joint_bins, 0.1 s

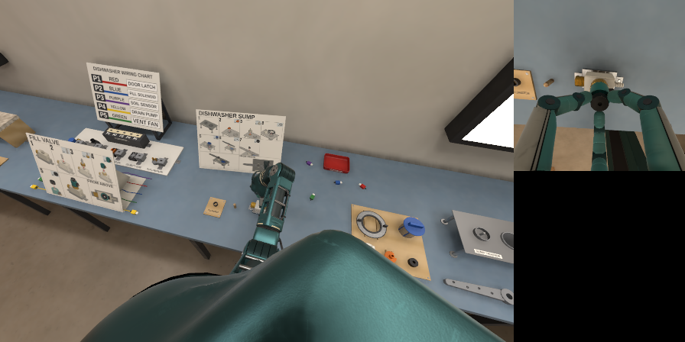R joints 65 23 76 36 -83 113, 331 -384 938, -2 0 -100, -100 -6 2, 30, tips 0 -22 151, 20 12 151, -21 12 151. Torso joints 831. Base. Head -49 54. Camera 78 -54 1716, 38 -44 -81, -75 -66 0

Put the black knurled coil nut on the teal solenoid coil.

128 137 112 130 108 93 55 128 127 128 129 128 129 128 128 128 128 128 128 128 128 128
